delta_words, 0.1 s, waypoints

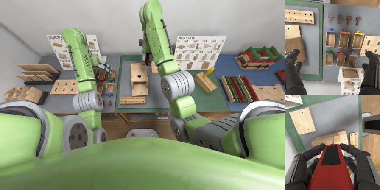R 35 465 462, 1 100 1, -17 1 -99, 33, tips 20 -25 146, 18 25 145, -18 27 146, -18 -23 145. L -310 541 425, 1 100 0, -100 1 -6, 126, tips 18 89 137, 18 -89 137, -18 -89 137, -18 89 136. Base. Head 0 65. Camera 784, 0 91 42, 100 0 0

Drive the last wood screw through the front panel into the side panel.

R right 1 down 12 near 2 cw 1 close 15t499540477i500449467m500446465r500549467 L right 0 tipaway 0 close 1t500500500i500499499m500499499r500501500 B500500500 E502499
